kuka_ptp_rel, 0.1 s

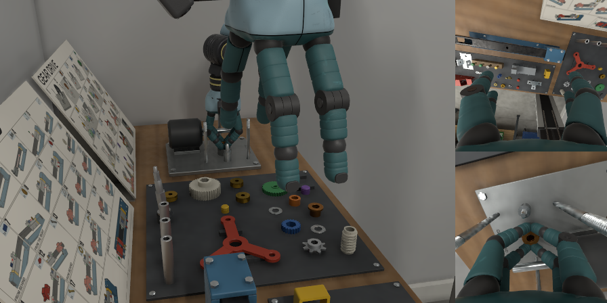R joints 21 78 -63 89 76 -48 32, 338 -474 890, 0 0 -100, 95 -32 0, 0, tips 19 -6 130, 19 6 130, -19 6 130, -19 -7 130. L joints 72 40 -70 98 -102 100 -36, 489 163 1156, 0 0 -100, 0 -100 0, 112, tips 19 66 131, 19 -66 131, -19 -66 131, -19 66 131. Torso joints 901. Base. Camera 627 473 1286, -28 -88 -39, -95 31 -2

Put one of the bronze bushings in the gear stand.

R: GRIP(10.4)
R: SET_thumb({thumb_x -0.1, thumb_y -2.6, thumb_z 0.1})
R: SET_index({index_x 0.0, index_y 3.2, index_z 0.5})
R: SET_middle({middle_x 0.0, middle_y 3.4, middle_z 0.5})
R: SET_ring({ring_x 0.0, ring_y -3.3, ring_z 0.6})
